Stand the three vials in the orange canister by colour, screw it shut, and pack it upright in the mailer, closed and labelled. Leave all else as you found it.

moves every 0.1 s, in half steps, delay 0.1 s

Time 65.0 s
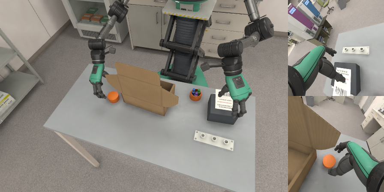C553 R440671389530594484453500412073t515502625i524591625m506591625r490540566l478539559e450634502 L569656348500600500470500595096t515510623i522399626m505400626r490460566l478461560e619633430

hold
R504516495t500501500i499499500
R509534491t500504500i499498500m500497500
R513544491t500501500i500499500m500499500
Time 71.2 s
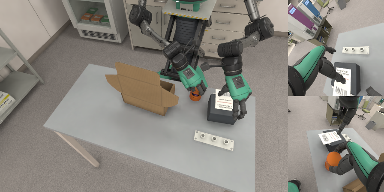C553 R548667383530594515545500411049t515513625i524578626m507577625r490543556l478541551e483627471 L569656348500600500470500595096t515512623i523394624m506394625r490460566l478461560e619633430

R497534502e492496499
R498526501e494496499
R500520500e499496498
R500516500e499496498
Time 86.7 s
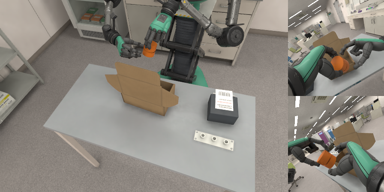C553 R485639421594526480486475404072t515503625i524590626m507590625r490540566l479539560e438628538 L495631420468593482541531586049t515487624i524423625m506423625r490457556l478458551e591642436

R540510494
R528508495
R515502497
R507500500
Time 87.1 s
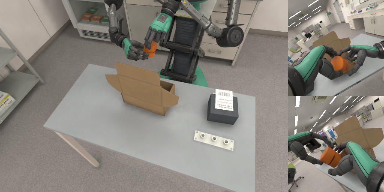C553 R492641420594526479486475404072t515503625i524590626m507590625r490540566l479539560e440632536 L495631420468593482541531586049t515487624i524423625m506423625r490457556l478458551e591643436

hold
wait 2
Rt500504500i500496500m500495500 Lt503458487i498523494m500521493
Lt503457486
Rt500504500i500496500m500495500 Li497524494
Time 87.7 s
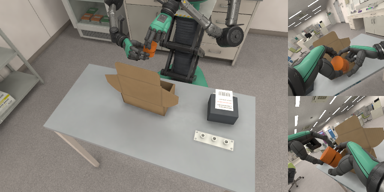C553 R493641420594526479486475404071t515504625i524590626m507589625r490540566l479539560e440632536 L495631420468593482541531586049t515487624i524423625m506423625r490457556l478458551e591643436

Rt500504500i500496500m500495500 Lt504456486
Rt500504500i500496500m500495500
Rt500504500i500496500m500495500
Rt500504500i500496500m499500500
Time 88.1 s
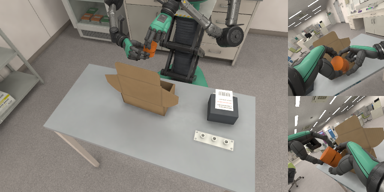C553 R493641420594526479486475404060t515509625i524584626m506583625r490540566l479539560e440632536 L495631420468593482541531586049t514487624i524423625m507423625r490457556l478458551e591643436

Rt500504500i500495500m500501500
Rt500504500i500495500
Rt500499500i500500499
Rt501515498i499493499m500492499r500500499l500500499
Rt502531493i499485497m500484496r500500497l500500497
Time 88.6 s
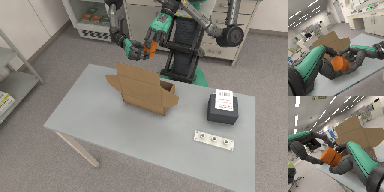C553 R493641420594526479486475404055t515512625i524581625m506583625r490540566l479539560e440632536 L495631420468593482541531586049t514487624i524423625m507423625r490457556l478458551e591643436

Rt503542487i498478496m499479494l501500497
Ri498478496r500500497
Rt504542486i498476495m499478494r500500497l501501497
hold
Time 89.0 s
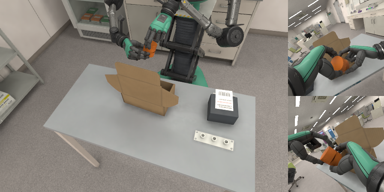C553 R493641420594526480486475404050t515516624i523580625m506581625r490540563l479539557e440632536 L495631420468593482541531586049t514487624i524423625m507423625r490457556l478458551e591643436

Rr500500497
Rr500500497l500500498
R500498500502496499500 L500498500496512498500t506456486
R500498497503490500500r500501497l500500498 L498500501488534494500e538486480
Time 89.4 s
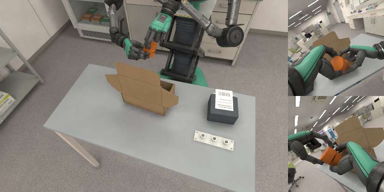C553 R493641420595526480486475404050t515515624i523580625m506581625r490540559l479540554e440632536 L495631420468593482542531585049t514487624i524423625m507423625r490457556l478458551e591643436

R499498496507482503500 L500500500479562488500
R501496494509476506500 L498500501473584483500
R501496494512472506500r499501499l500501499 L500500503469598481500
R501496494510470507500 L498500504466602480500
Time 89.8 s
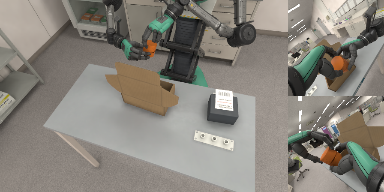C553 R493641420596528494499480402050t514515624i523579625m506580625r491541557l479540552e439630531 L495631420469593482577536553049t516487624i523423625m507423625r490457556l478458551e601638431

R501496494509470506500 L500502503466604480500
R503494493509470506500i498478496r500501499l500501499 L500502503468604479500
R503494493512470506500 L500502503469604481500
R503494493512468506500 L500500503469604481500
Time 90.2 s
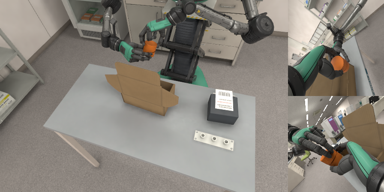C553 R493641419594532516521487403050t513515624i523579625m506580625r490542556l478541551e439629520 L495631421469593481594528481049t517487624i523423625m507423625r490457556l478458551e610625422

R503496493512468506500 L501502504468604479500
R504496495509470506500 L501502504468604479500t502456486i498523494
R504496495509470506500e513478439 L501502504468604479500
R504496495509470506500 L501502504468604479500
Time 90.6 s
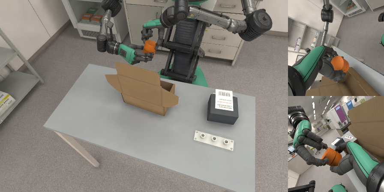C553 R493640419586533538541495409050t513515624i523579625m506580625r490542556l478542551e441626508 L495631421468593481560505420049t517487624i524423625m507424625r490457556l478458551e602616416

R504496495510470507500 L502502503466604477500
R506498495510470507500 L504504505466604477500
R506496495509470506500t507543485r500501500 L504502502466604477500
R506496495511470505500 L504502502466604477500e430426499
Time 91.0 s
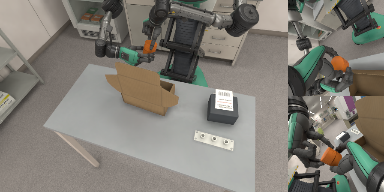C553 R493640419575534557559504420050t514514624i523579625m506580625r490542556l478542551e444622495 L495631422467593482494478403049t516487624i524423625m507424625r490457556l478458551e586607414

R505496496509472506500 L504502502468596479500e448402496
R505496496508476504500 L503502500472580481500e463398500
R503498498505484504500 L503502500482554486500e474428504
R503496498501492502500 L502502499491526491500
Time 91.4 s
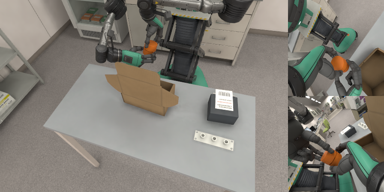C553 R493640419562531572573511432050t514515624i523579625m506580625r490543556l478542551e451618484 L496631422467593482437464431049t516487624i524423625m507423625r490457556l478458551e575591414

hold
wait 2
Rt503523496i499488499m500489498
Rt501500500i500499500m500499500 L501502502500500500500
Rt500499500i500501500m500501500
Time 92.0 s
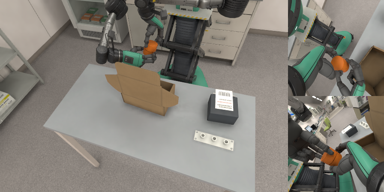C553 R493640419561532573574511434050t515514624i523579625m506580625r490543556l478542551e453616481 L496631422468593482432464436049t516487624i524423625m507423625r490457556l478458551e573586414

Rt500499500i500502500m500502500
Rt501499500i500502500m500502500
R498500501t501498500i500503500m500502500
Rt501491499i500508500m500508500r500498503l500499503
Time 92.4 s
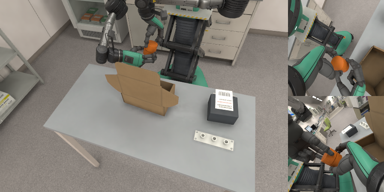C553 R493640419561532573574511434055t514512624i523582625m506582625r490543556l478542551e453616481 L496631422468593482432464436049t515487624i524423625m507423625r490457556l478458551e573586414

Rt500488500i501513500m500513500r500497504
Rt500491500i501509500m500510500r500498507l501498506
Rt500497500i501503500m500504500
Rm500498500r500500504l500500503
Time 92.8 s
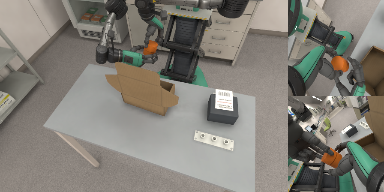C553 R493640419561532573574511434077t515501624i523593626m506593625r490540560l478540554e453616481 L496631422468593482432464436049t515487624i524423625m507423625r490457556l478458551e573587414

Rr500500502l500500502
Rr500500502l500500502
Rr500500502
hold
Rl500500501
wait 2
R501500502499504498500 L500500500504490502500e506492498
